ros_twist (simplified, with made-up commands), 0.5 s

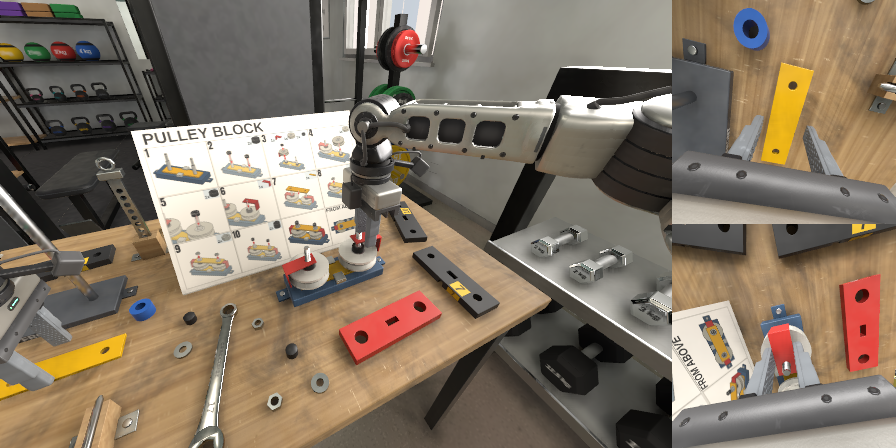R 496 -59 88, 0 0 -100, -91 -42 0, 25. L 297 399 30, 0 0 -100, -91 -42 0, 54. Base. Head 0 36. Camera 127 0 379, 81 0 -58, -1 -100 0

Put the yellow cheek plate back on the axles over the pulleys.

right_twist: {linear: {x: 0.000, y: 0.000, z: -0.020}, angular: {x: 0.00, y: -0.01, z: 0.00}}
right_gripper: {position: 0.040}
left_twist: {linear: {x: 0.000, y: 0.000, z: -0.030}, angular: {x: 0.00, y: 0.00, z: 0.00}}
left_gripper: {position: 0.000}
cmd_vel: {linear: {x: 0.000, y: 0.000}, angular: {z: 0.000}}
head: {pan: 0.00, tilt: 0.00}
